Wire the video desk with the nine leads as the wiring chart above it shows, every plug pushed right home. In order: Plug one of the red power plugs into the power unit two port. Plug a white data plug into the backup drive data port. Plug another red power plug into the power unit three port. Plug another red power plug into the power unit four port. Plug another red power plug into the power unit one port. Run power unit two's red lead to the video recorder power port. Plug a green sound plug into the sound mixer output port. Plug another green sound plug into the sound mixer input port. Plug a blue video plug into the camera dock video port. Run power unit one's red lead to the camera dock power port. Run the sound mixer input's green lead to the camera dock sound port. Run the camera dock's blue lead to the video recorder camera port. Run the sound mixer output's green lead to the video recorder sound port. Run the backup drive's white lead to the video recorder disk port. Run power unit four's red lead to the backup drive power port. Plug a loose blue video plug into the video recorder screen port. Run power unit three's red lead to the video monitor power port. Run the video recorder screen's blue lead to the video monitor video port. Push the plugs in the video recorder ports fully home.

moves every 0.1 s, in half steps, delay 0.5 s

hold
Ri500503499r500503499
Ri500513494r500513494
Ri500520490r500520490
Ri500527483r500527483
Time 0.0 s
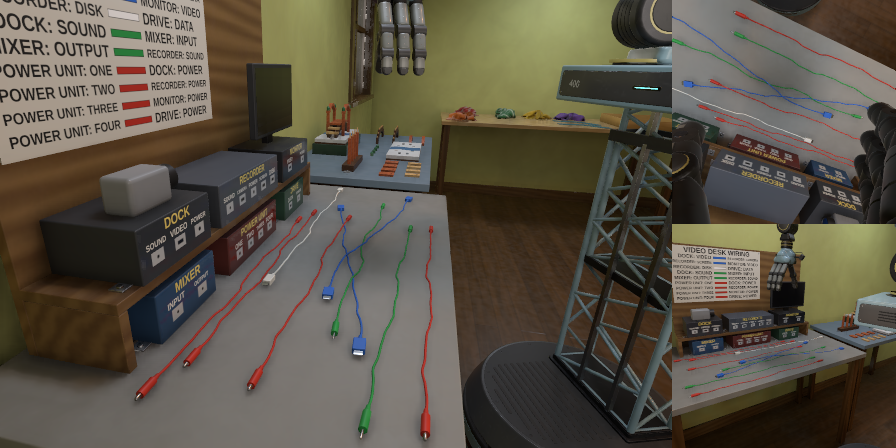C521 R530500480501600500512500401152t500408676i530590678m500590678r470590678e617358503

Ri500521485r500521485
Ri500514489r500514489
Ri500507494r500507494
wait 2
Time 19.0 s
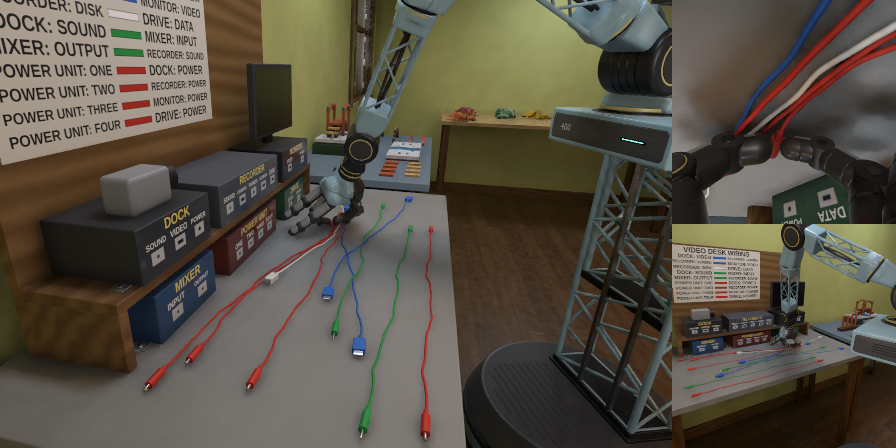C521 R499605528472589536411489456006t500477655i530617664m500506659r470616664e561443464

R504482498t500510497i500502498m500487493r500503497
R511468497t500511496m500486492
R515460497t500511495i500502499m500485491r500503497
R513464498t500511494i500501499r500502499
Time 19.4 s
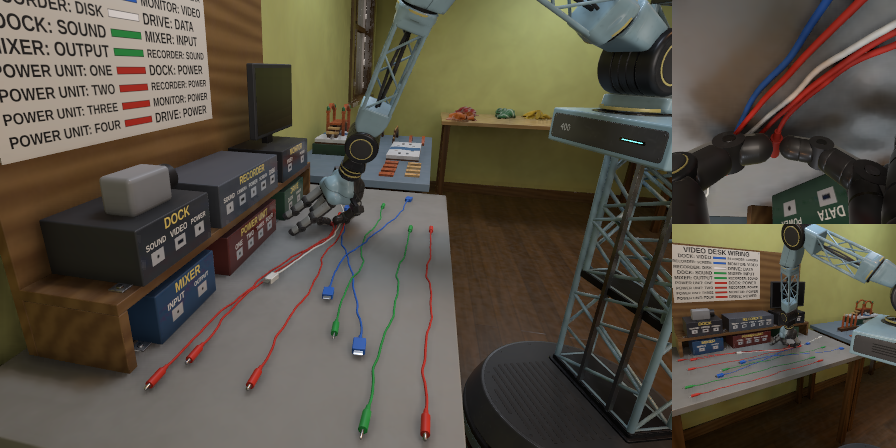C521 R499604528471589535411489456005t500478656i530615665m500506659r470614666e561442464

R507478500i500499501m500484490r500501500
Ri500496503r500499500
Ri500494504r500497502
Ri500497502
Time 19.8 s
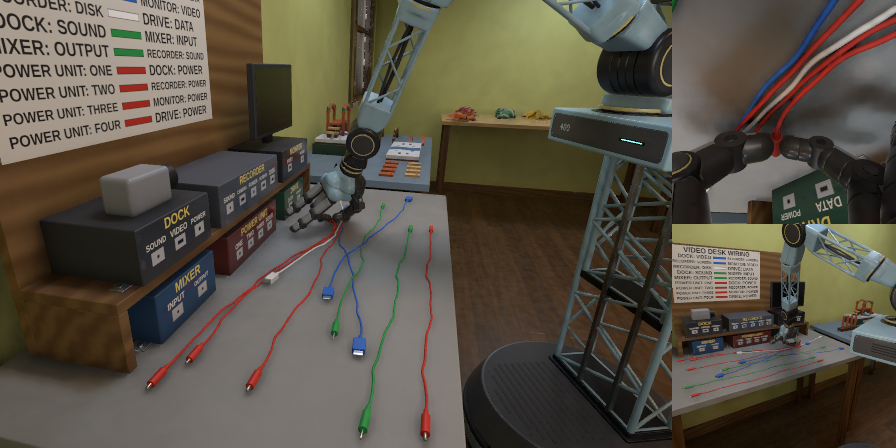C521 R500599527470589535411488456004t500479659i530612667m500506660r470611668e565437464

R503500499
R515500497i500498501
R531500495
R552498490i500497502r500502499
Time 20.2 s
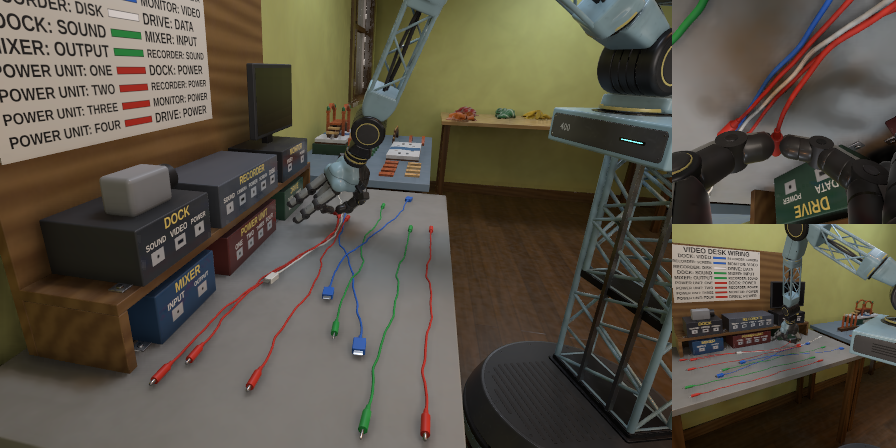C521 R501596526470589535411488456004t500479659i530611668m500506661r470608670e566434463

R563498486i500496502
R554512487
R533524491
R513520498i500497501
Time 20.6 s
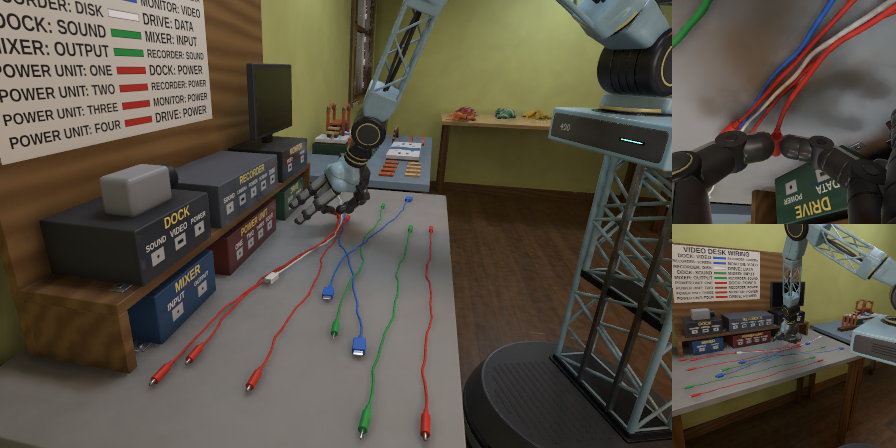C521 R503596526471589535411488456004t500479659i530607671m500506661r470606672e567433463

R504508500
Ri500496502
Ri500495502
R500502500
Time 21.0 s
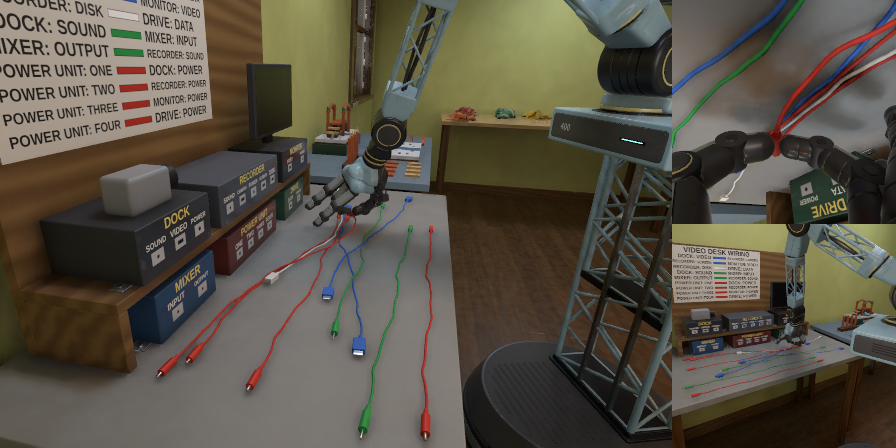C521 R514596524470589535411488456004t500479659i530603673m500506661r470607671e569431461

R501512498
R500524500
R500530500
R502528501t500508496m500488493
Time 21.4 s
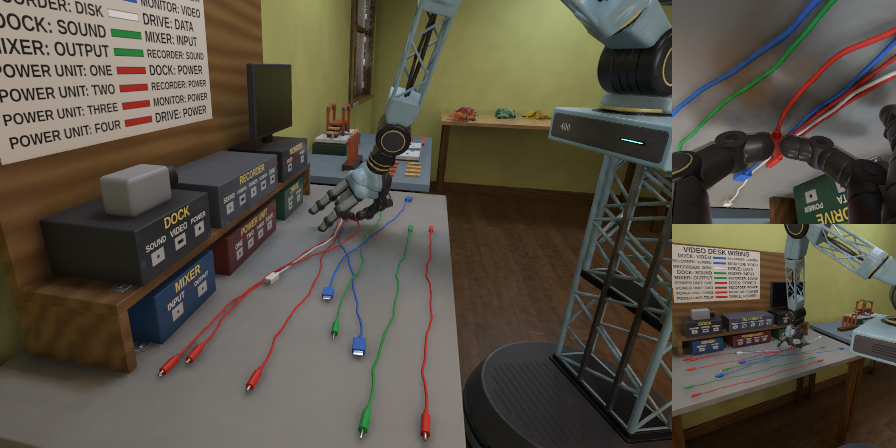C521 R515599523470589535411488456004t500479659i530599675m500506661r470608671e568433461

R503520499t500503499m500496498
Rt500499500m500501500
hold
Rt500498500m500501500
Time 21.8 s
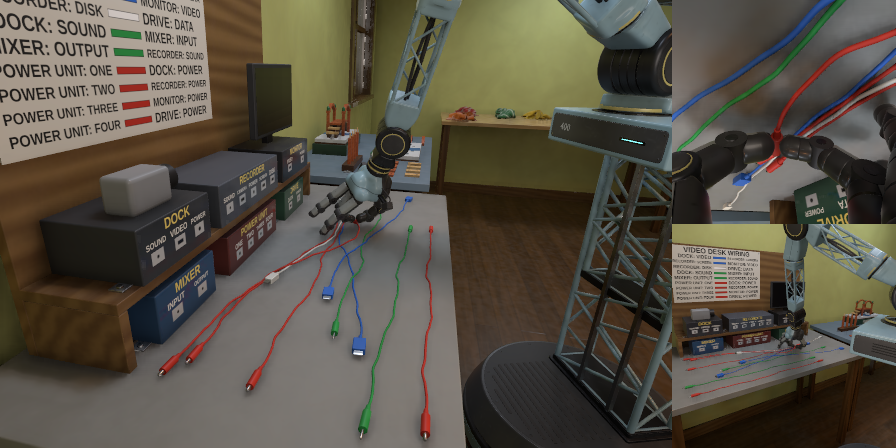C521 R515601523471589535411488456004t500479659i530595676m500506661r470608670e567435460

Rt500498500m500502500
Rt500496500i500496502m500503500
Rt500495500i500506497m500508500r500506496
Rt500494499i500510494m500513499r500509494
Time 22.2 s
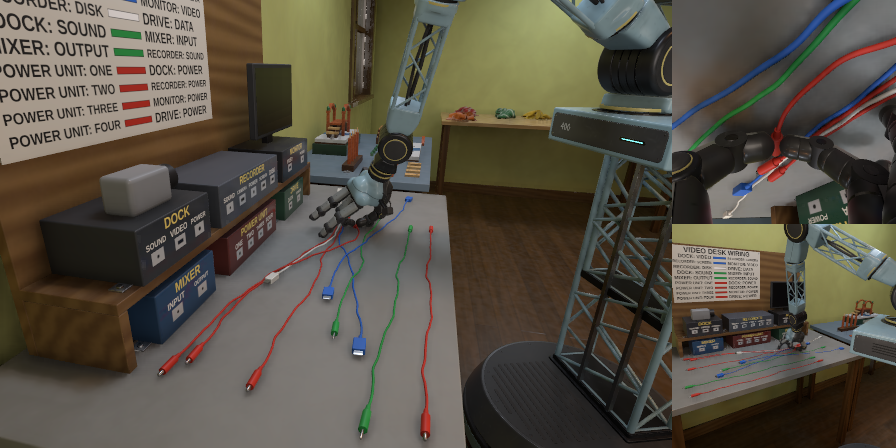C521 R516604524468589533411484456004t500479659i530599674m500507661r470608670e565436464

Rt500497500i500521486m500510499r500512491
Ri500517489r500510492
Rt500498501i500514490r500509493
Ri500508494
